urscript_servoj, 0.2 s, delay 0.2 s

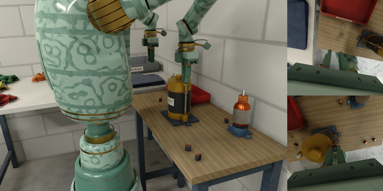R joints 118 14 -128 115 -97 62 -106, 373 -66 981, 0 -1 -100, -1 -100 1, 12. L joints 116 61 -122 133 114 -88 93, 343 257 1013, -1 0 -100, -3 -100 0, 23. Torso joints 377. Base. Camera -77 -857 1243, 29 89 -34, 94 -33 -4
servoj([2.0656, 0.2469, -2.2425, 2.0096, -1.6954, 1.0766, -1.8465]) # right
rq_move(227) # right
servoj([2.0266, 1.0688, -2.1292, 2.3165, 1.9960, -1.5292, 1.6181]) # left
rq_move(201) # left
set_torso([0.377])
set_base([0.000, 0.000, 0.0000])

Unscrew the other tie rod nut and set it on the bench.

servoj([2.0480, 0.2514, -2.2276, 2.0012, -1.7179, 1.1058, -1.2251]) # right
rq_move(201) # right
servoj([2.0223, 1.0673, -2.1301, 2.3144, 1.9915, -1.5261, 1.6171]) # left
set_torso([0.378])
set_base([0.000, 0.000, -0.0003])
